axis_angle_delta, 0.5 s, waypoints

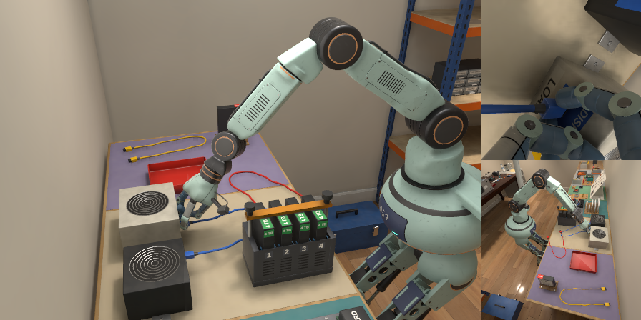R 657 -15 57, 54 5 -84, 84 1 55, 23, tips 0 26 100, 16 -5 138, -14 -6 138. Base. Camera 688 898 757, -18 -85 -49, -98 22 -2

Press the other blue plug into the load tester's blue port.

position: 0.1 0.0 0.0; gripper: 5.7; thumb: 0.0 0.2 0.2; index: 2.5 1.4 0.2; middle: -2.6 2.0 0.3
